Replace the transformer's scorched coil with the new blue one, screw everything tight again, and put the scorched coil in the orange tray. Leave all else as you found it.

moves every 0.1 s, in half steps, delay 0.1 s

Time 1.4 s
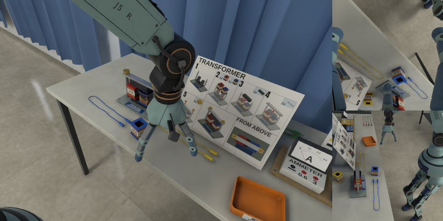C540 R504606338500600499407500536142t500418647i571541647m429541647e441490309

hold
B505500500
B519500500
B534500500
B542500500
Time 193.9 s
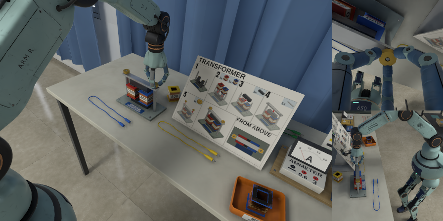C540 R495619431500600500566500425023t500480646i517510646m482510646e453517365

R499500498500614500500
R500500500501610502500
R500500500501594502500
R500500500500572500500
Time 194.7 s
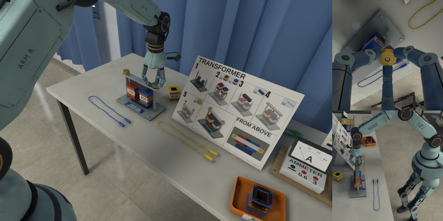C540 R495619431500600500465500406023t500480646i517510646m482510646e453517365

Rt500511496i485493493m514491493
R498500501500492500500t500504499i495498498m505497498
R498500501500482500500t500499500i501501500m499500500
R500500500500454500500t500497500i502501500m497501500
R500500500499424498500t500495500i504502500m496502500
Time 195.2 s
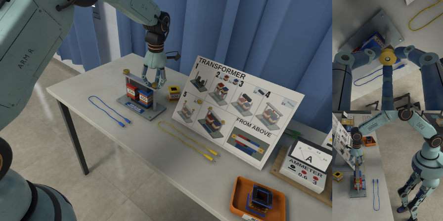C540 R495618431500600500475500403027t500479646i518511646m481511646e453517365

R500500500499402498500t500492500i507503500m494504500
R500500500500390500500t500494500
R500500500500386500500
R500500500500386500500
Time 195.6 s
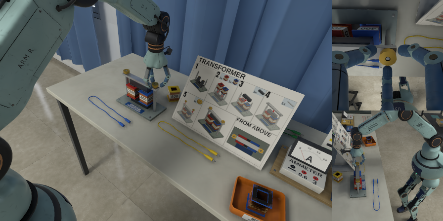C540 R495618431500600500548500412041t500471646i525514646m475514646e453517365

R500500500500384500500
R500500500500386500500
R500500500502386499500
R500500500502386499500
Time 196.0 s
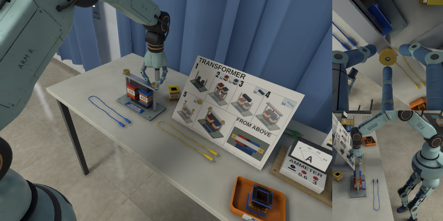C540 R495618431500600500598500479043t500471646i526515646m474514646e453517365

R500500500499386498500
R500500500499386498500
R500500500500386500500
R502500499500388500500
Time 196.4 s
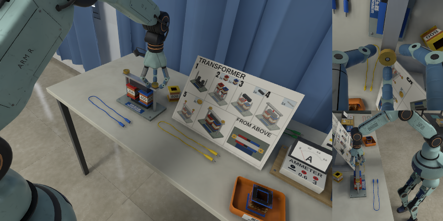C540 R495618431500600500579500561043t500471646i526515646m474514646e453517365

R500500500500386500500
R500500500500386500500
R500500500499388498500
R500500500499388498500
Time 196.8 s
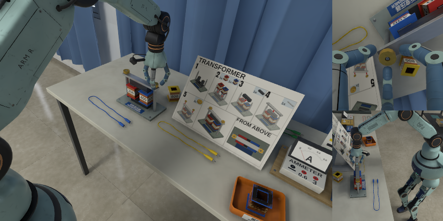C540 R495618431500600500506500600043t500471646i526515646m474514646e453517365

R500500500500386500500
R500500500500384500500
R500500500502384499500
R500500500502386499500
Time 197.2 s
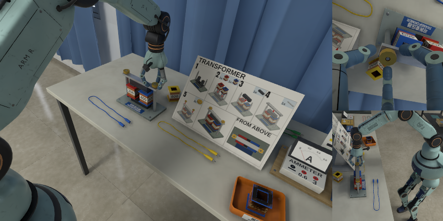C540 R495618431500600500428500569043t500471646i526515646m474514646e453517365

R500500500499388498500
R500500500499386498500
R498500501500386500500
R500500500500390500500
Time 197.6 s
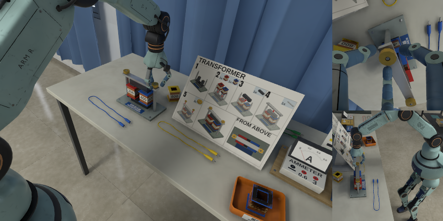C540 R495618431500600500400500491043t500471646i526515646m474514646e453517365

R500500500502406499500
R500500500502428499500
R500500500499460498500
hold
